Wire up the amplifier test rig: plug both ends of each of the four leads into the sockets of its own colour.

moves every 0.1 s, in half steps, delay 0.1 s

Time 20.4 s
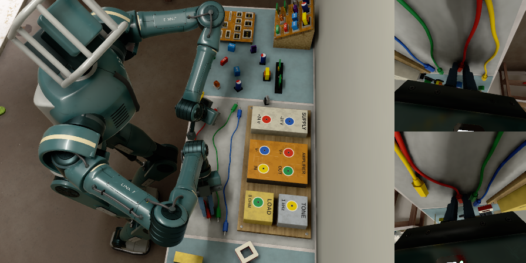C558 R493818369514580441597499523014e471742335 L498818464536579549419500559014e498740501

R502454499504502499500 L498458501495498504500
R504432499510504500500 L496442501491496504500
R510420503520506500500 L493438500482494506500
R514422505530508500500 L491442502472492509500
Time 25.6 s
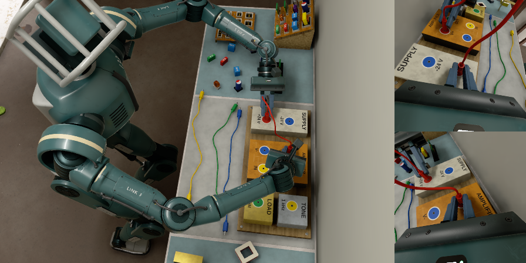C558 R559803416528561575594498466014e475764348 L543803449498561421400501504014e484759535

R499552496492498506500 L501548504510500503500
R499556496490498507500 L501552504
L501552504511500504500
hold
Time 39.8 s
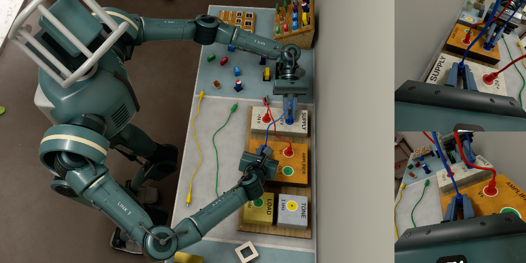C558 R540804419530547583594500466019e462770331 L562804446497548412400500503015e492765514

R497498492 L498498504
R492494483 L501498512
R484482459 L499490526
R474470437e464476452 L495480536
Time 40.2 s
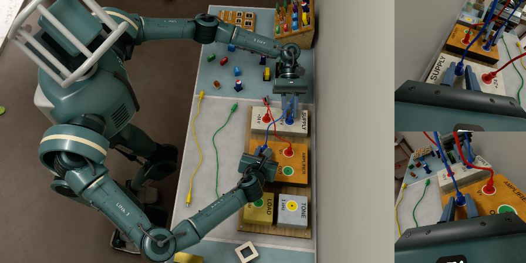C558 R538801412530547583594500466024e459768328 L562802450497548412400500503024e492765515

R464464419496498501500 L487474542504502499500e488480544
R457464410491498502500 L478470544509502498500e485474557
R451470409481498505500 L470470543519504495500e480464563
R449478420472496506500 L462474536528506494500e479460559
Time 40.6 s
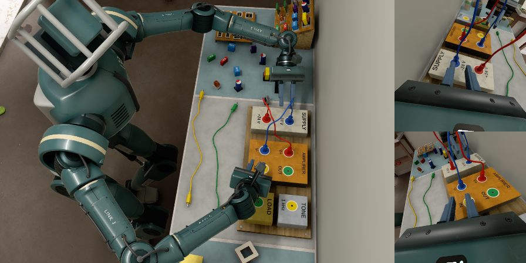C558 R528794394528556578594498467024e448760316 L557796459496557418400502506024e489759527

R456488436466494508500 L462480526534506492500e484454548
R462498446462494509500 L462486519536508491500
R464502457460494507500 L462490513536508491500
R468504464462494506500 L461492512537508492500
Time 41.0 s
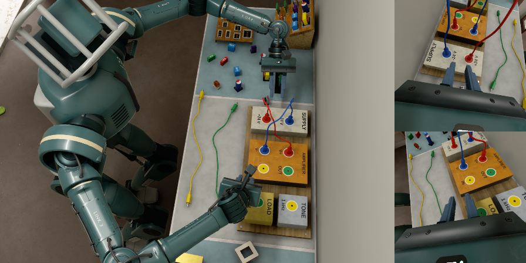C558 R520793384522574563596496471024e444751311 L550793462497574433401506511024e485750536

R469508469463494508500 L459496509538508491500
R470510470462496509500 L459498509538508491500
R471512475460496507500 L459502506537508492500
R473514478462494506500 L459504506537508492500
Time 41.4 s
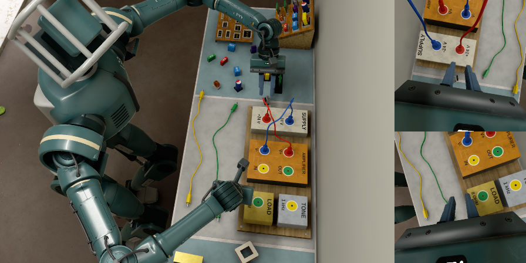C558 R513795377515591538597494476024e444746311 L540793464500591459402509519024e484742538

R473514481463494508500 L458508504537508489500
R474516482462494509500 L461510505537506489500
R476516485460494507500 L462512503537506492500
R479518486462494506500 L462514503537508492500
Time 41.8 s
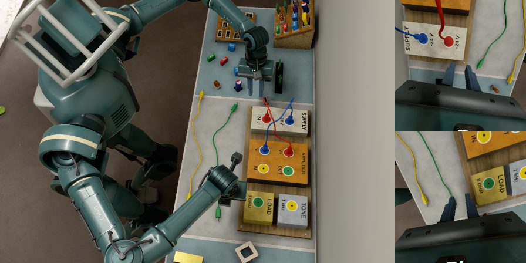C558 R508798374509599514598493482024e449743314 L532795465505598482404510526024e485737536

R480518487463496508500 L465516504537508492500e515474471
R482516489463496508500 L465518504538508491500
R484518492460494507500 L469520506538508491500
R486518491460494507500e543488537 L471522505537506492500
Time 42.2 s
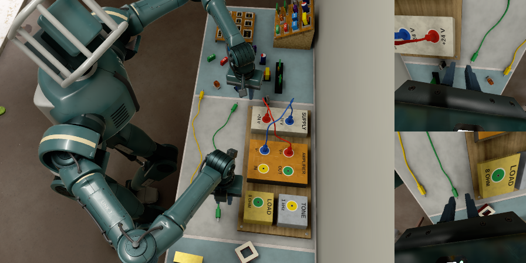C558 R504802372504599487599495487024e457741320 L525798466512599509406508534024e489732529

R490516493462496506500e543490540 L474524505537506492500
R490516493462496506500e543496543 L476524505537508489500
R491518494463494508500e542502546 L479526506537508489500
R492518496463494508500e542500551 L481526505537506492500
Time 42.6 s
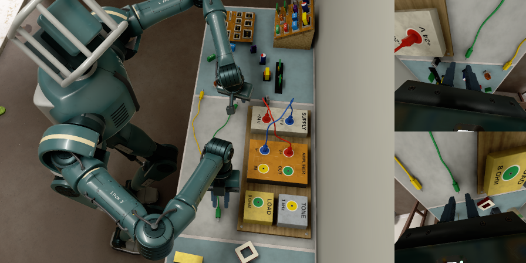C558 R502806370499590457600498492024e466740329 L519804467521590538409504541024e493730518

R494522495465496507500e540496553 L481532505535506493500
R494522495468496507500e537488555 L485534507531506494500
R498518497480498503500 L491524504521504494500
R499518498491498502500 L494520502510502497500
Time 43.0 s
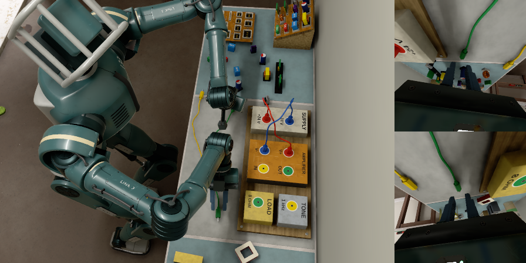C558 R501810369497580441600500494024e473738339 L517810468526581553410500544024e497734507

L498508501
R498502501500500500500
R498500501 L500502500
hold
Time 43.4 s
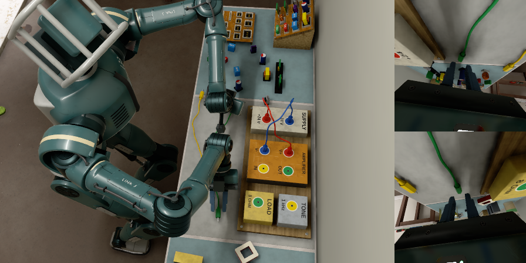C558 R501811369497580440600500494024e474739340 L517811468527580554411500545024e497734506

R500502500 L500502500500502500500
R500514500 L499514498500506500500
R498526501500502500500 L500526497500512500500
R498528501 L502530499500510500500
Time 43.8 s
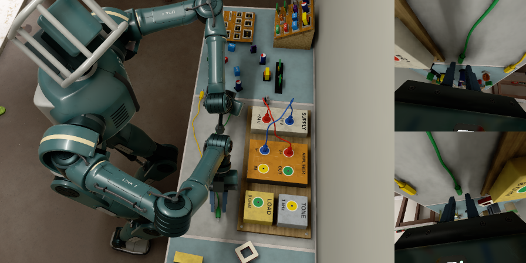C558 R501814369496580440600500494024e474741340 L517814468529580553413500549024e497736506

R498524501 L500528500
R500520500 L500522500
R500518500 L500516500
L500510500
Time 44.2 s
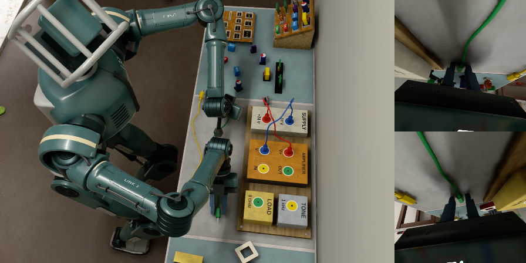C558 R501818369496580440600500493024e474743341 L517818468531580552413500550023e497738505

R500508500
hold
hold
R500504500501500502476 L500506500498502501476
R500502500 L500504500
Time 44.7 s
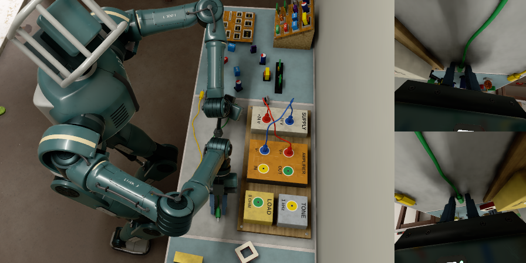C558 R501818370497580440600499494018e475743341 L517818468531580552414500551018e497738505

hold
hold
hold
hold
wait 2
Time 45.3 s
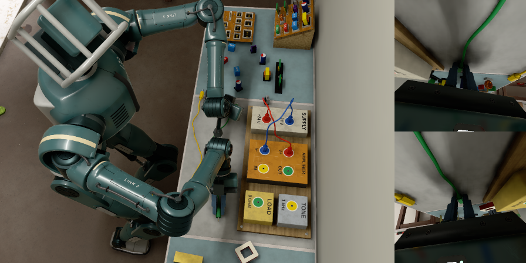C558 R501818370496580440600500494014e475743341 L517818468531580552414500551014e497738505

R497494500 L498496501
R499480498 L498484501498498501500
R503454500502500499500 L496456501493494498500
R504434499504500499500e489452486 L491436502488488494500
R506436498513504498500e481440479 L488434501483482491500
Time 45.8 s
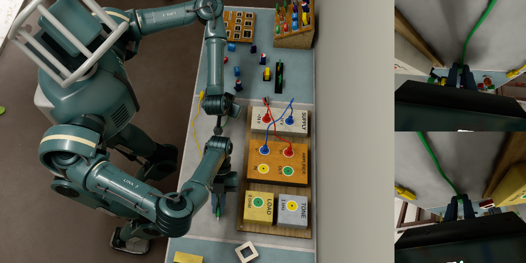C558 R501811370497580441600500494014e473737339 L516812468530581550413503548013e496733509

R509450498522506493500e472452466 L487446500478476487500
R509466498530506493500 L488462497476474485500
R507474500532506493500 L490470493475474487500
R508482497533508490500 L491476492475476487500
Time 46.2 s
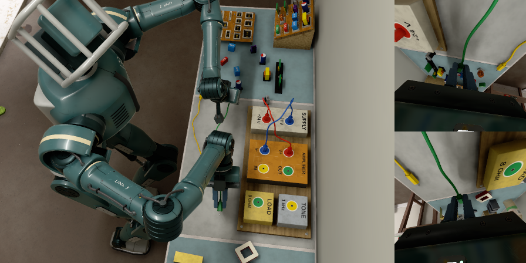C558 R503801369499591458599496489014e466731330 L513801468530587540406520528014e493729517

R509484498533508490500 L494480489475474487500
R509486498534508492500 L493482485476474485500
R509488498534508492500e455522454 L495484481475474487500
R509490498534508492500e452520456 L497484477473476485500
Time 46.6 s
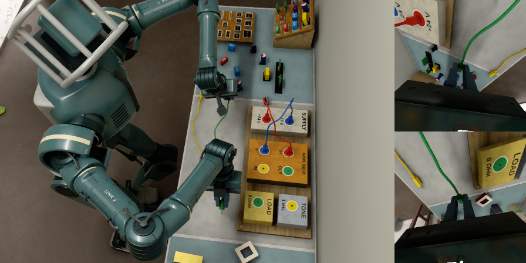C558 R504798369504598482598493482014e457733320 L512797465533590529406533505014e492729521

R509492498536508491500 L499486476473476485500e495496506
R510492500534506492500 L502488473475476487500e498498501
R509490498534506492500 L506488468475476487500
R510494497536508491500 L507492462475474487500
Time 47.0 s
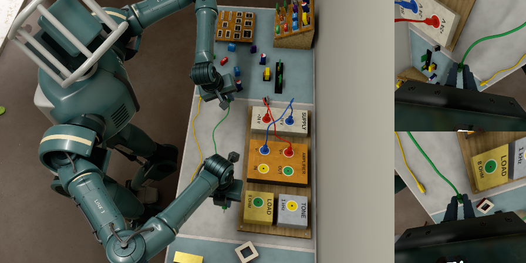C558 R506796368509600504597492476014e447736313 L512794460537591519410540484014e491729522

R510494497536508491500 L508490458476476485500
R512494499534508492500 L513490458476476485500
R510492500534508492500 L515492453473476485500
R510492500534508492500 L518492448473476485500
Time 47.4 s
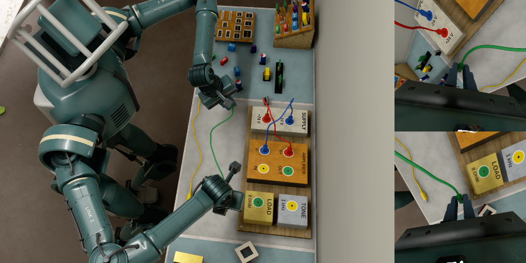C558 R508794368517594528595492468014e437740308 L514792451544589510420544460014e493730518

R510494500534508492500 L522492446473474485500
R510494500534508489500 L525492443473474485500
R510494500534508489500 L525494443475476487500
R511494502534506492500 L527494439475476487500
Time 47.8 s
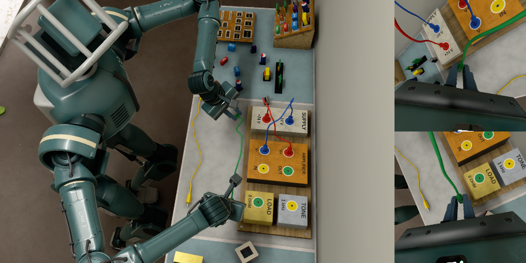C558 R511793368527581552592495461014e429744305 L519790437553585502436541435014e496733511

R511494502532506493500 L531496439475476484500e511510452
R510494500530508493500 L533498437475474484500e510510450
R508494501525506493500 L533496437475476487500
R510494503521504494500 L534496436475476487500
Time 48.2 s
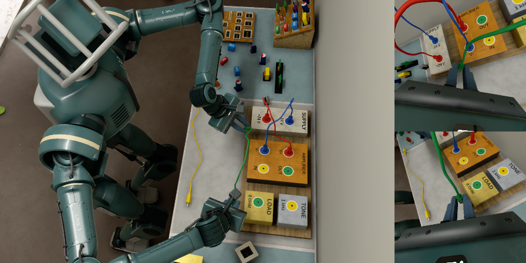C558 R513792368533568565590499456014e425747304 L525790426561579498452535420014e498736500

R511494502515504496500 L536498435473476485500
R508496501509502498500 L539500435473474485500
R510496503 L538498438473476485500
R511498504502500499500 L540500437475476484500
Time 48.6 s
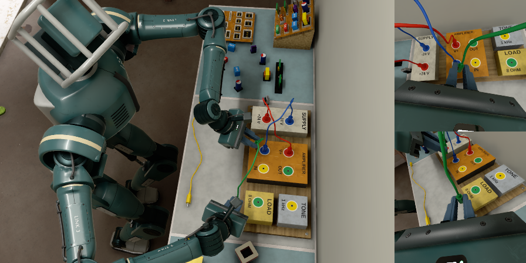C558 R515790368536561571589500454014e425748304 L533789412569572495471522407014e498741487

R509498506 L543504437476476485500
R510504507 L546508435476478485500
R511508512 L549510435478480487500
R511514514 L548514448483484491500
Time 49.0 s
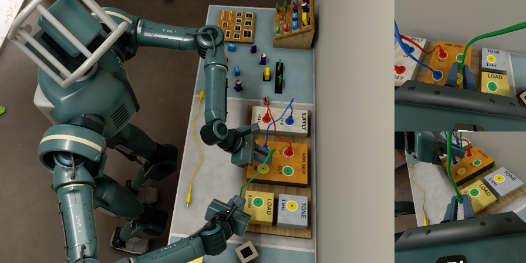C558 R517791370536560571589500454014e428748305 L544791396578563496491505401014e496746473

R511518514 L541518461490490493500
R510518513 L527518479495496496500
R506516511 L516514491
L509506498
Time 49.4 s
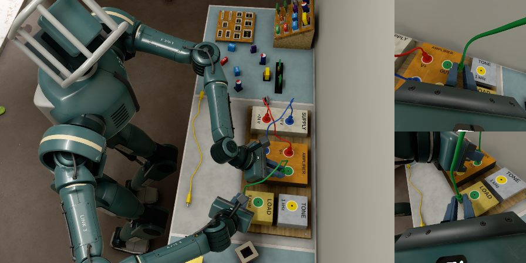C558 R519795372536560571589500454014e431750306 L550794391580561497496500400014e493750466

hold
hold
hold
R516500501 L507502512
R532502503 L514502525499500498500
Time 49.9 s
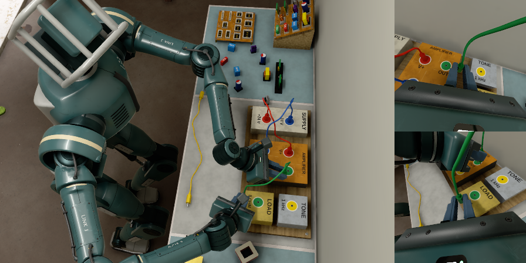C558 R520795373536560571589500454014e432750306 L551795391580561497496500400014e493750466

R545506506 L521506537
R548508506e545502519 L522510539
R538512504 L519516531
R527516502 L512518519
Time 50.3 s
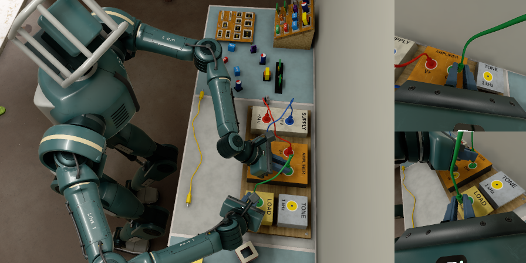C558 R529796374536560571589501455014e440751310 L555796398580560496496499400014e495751473

R511520502 L504518509
R504516499 L502516503
R500516500 L501516502
R500516500498500501500 L499518498501500502500
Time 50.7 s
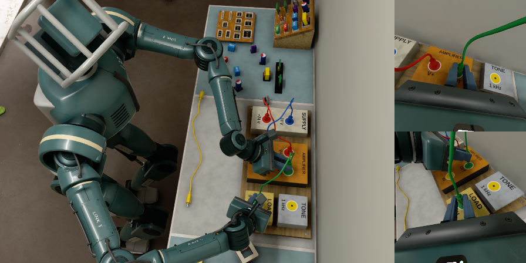C558 R531800374536560571589500454014e442753311 L556800400580560496496499400014e495753474

R499520498 L497522500
R499520498496500501500 L497526500500500503500
R499518498 L497524500
hold
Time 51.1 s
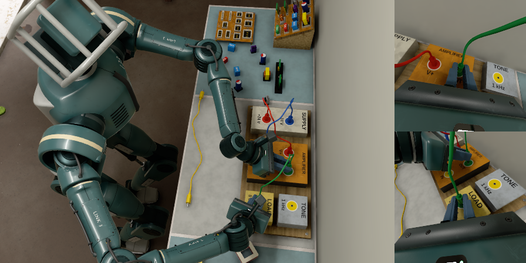C558 R531802374537561570589499454014e442753311 L556802400581559497496499400014e495754473

L498518497500500507500
hold
hold
R499524498 L497528500500500507500
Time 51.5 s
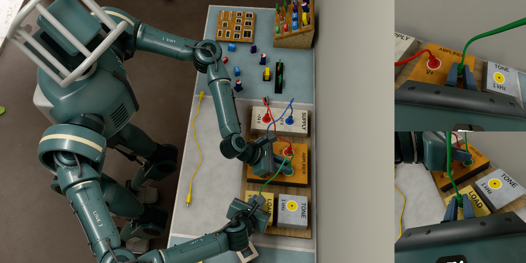C558 R531802374537561570589499454014e442753311 L556803400580560497497500400014e495754473

R498534497495500504500 L496540501502500509500
R499542496492500506500 L496552501501502512500
R498552494 L496564501501502514500
R498556494492500509500 L494570499501500517500
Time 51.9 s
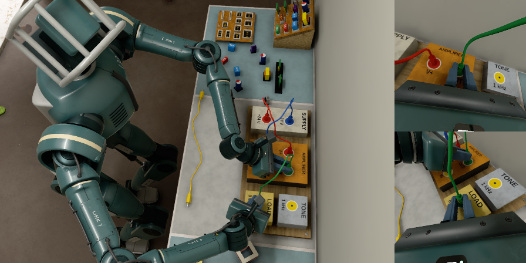C558 R531803374537561570589498454014e443754311 L556803400581559497496499400014e495756473

R498560494490500510500 L494570499
L493568500
R498554494
L494568502503500520500
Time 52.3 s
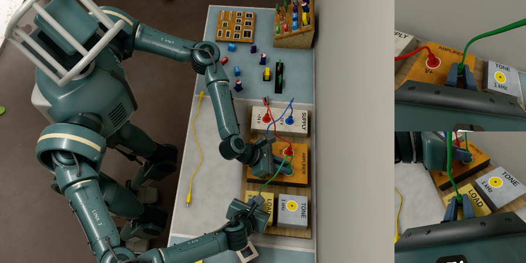C558 R531804374538561569589498454014e443754312 L556804400581558496497499400014e494756472

hold
hold
R499536496496498508500 L496552501502500516500
R499520496499498506500 L497536502502500513500e500500500
R500508497501500504500 L498518501502500509500e503488500
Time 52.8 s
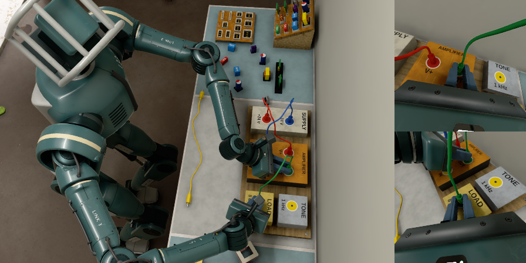C558 R531804374537561570589499455014e443755311 L556804400581559497497499400014e495755473

R500498500501500502500 L498500501504500505500e501490504
R500496500501500502500 L498496501502500503500e501492502
Le500494500
hold
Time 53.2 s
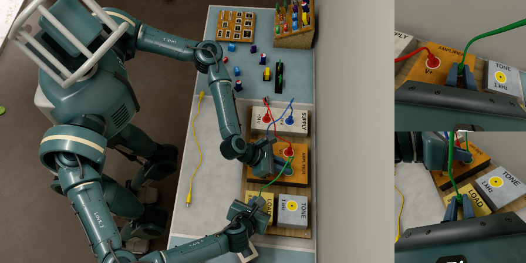C558 R531804374536560571589500454014e442755311 L556804400580560497496500400014e495754473

hold
hold
R500498500500500500510 L498498501500500500510
L497500502
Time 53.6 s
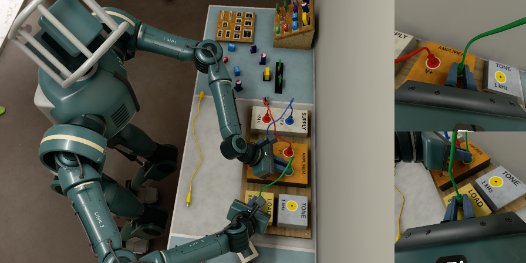C558 R531804374536561571589500454014e442754311 L556804400580560497496500400019e495754473

R498496497 L491496502
R493500490 L482490503
R487490482 L460472507
R480482477 L437458516
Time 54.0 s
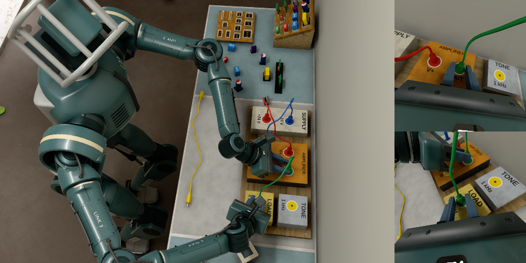C558 R531803373536561571589500454024e441753310 L553802401580560497496500400024e496752475

R473478478496500501500 L422452529505504504500
R465478481490498503500 L417454546510508507500
R464482489484496505500 L424464558517514512500
R464488495478496507500 L430472563521520517500
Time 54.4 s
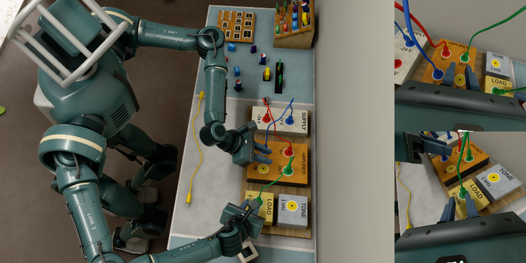C558 R523798368534566567590499455024e435749307 L535792410577564496490506401024e498745486

R466494501474496509500 L443480564525524519500
R468496501473494511500 L450488560526524521500
R471496505474494509500 L456494558526524521500e496468554
R469498509473494508500e508476501 L459496559526524521500
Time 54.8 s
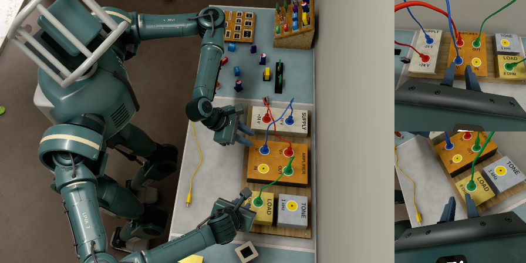C558 R517796368527580554591497459024e434745307 L524788423566575495471520407024e498739499

R467500510472496509500 L460498560526524521500
R467500510472496509500 L463500561525524519500
R467502510474496509500 L466504561525524519500
R467502510474494509500 L466504561527522519500
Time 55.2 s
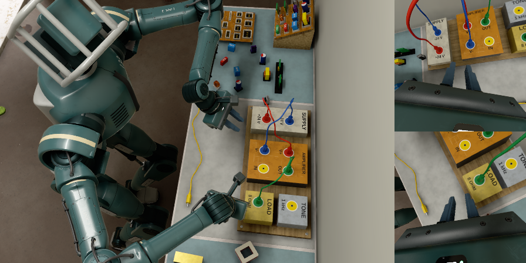C558 R509796371520590537592495462024e437740308 L516788436555584499451531419024e496734510

R468502511473494508500 L466506561527522519500
R467502513473496508500 L466508558525524519500
R465504514474496509500 L468510560525524519500
R467504513473496511500 L469510559525524519500
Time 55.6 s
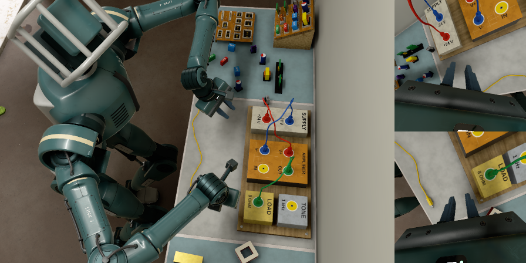C558 R503797373514597522594494466024e442738310 L510789447545589506435537433024e493732519

R468506511474494509500 L471512555525522519500
R467506513473494508500e537480525 L470512553525522519500
R466506511473496508500e536474528 L472514552526524521500
R468504511472496509500e540480530 L473514551526524521500
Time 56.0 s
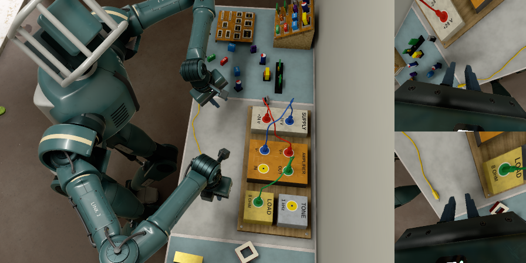C558 R495798376507600500596493471024e449733315 L502792460533593517418537456024e491732525

R470506510473496511500 L474516548525524519500
R470508510474496509500 L474516545525524519500
R470508510473496508500 L474518542525524519500
R472508509473494508500 L476518538525524519500
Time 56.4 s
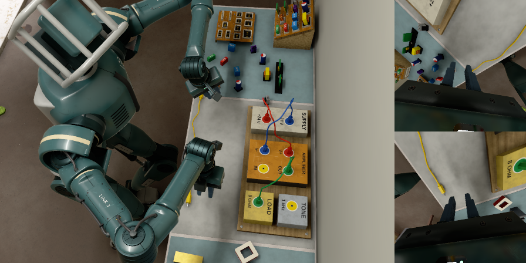C558 R489799378500598480597495475024e458731322 L497796470524593529407531478024e489732528

R473510508474494509500 L477520535525522519500
R473512508474496509500 L479520531525524519500e505486486
R475512507474496509500 L480520530525524519500e505474481
R478512507473496508500 L481520527525524519500
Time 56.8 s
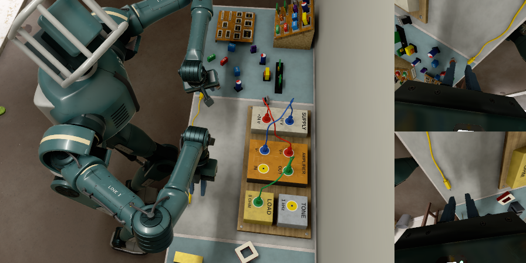C558 R483802380495592462598497480024e467730332 L492800477517589542402519500024e490730526

R479516506473496508500 L483524523525524519500e512498476
R481520505474496509500 L481528522525522519500e514490462
R480528503476496508500 L482534519522520516500e515498463
R482534503482496506500 L487540515517518512500e513516468
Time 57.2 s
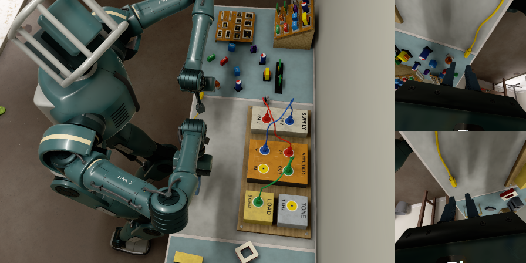C558 R480805381491584447598499482024e475733343 L489805482514583554402506517024e493729519

R490530503490498503500 L492534509510510507500
R496522501 L495522504505504504500
R500510500 L498510501
R500504500
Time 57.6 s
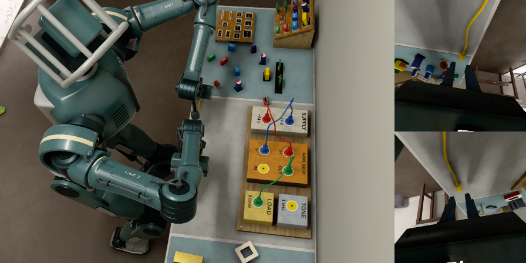C558 R478811382490580441599500484024e477736346 L487811483514580559403500524024e494732516

hold
hold
R500514503500496500500 L500514497497506500500
R501528504500494500500 L499526496497512500500
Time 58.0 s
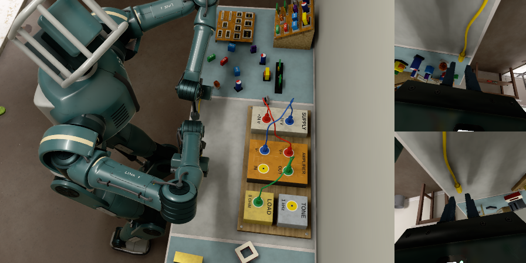C558 R478812382491580441599500485024e477737347 L487813483515580558403500525024e494733516

R500530503 L499530498500510500500
R500526500500498500500 L499526498500506500500
R500522500 L500522500
R500516500 L500516500
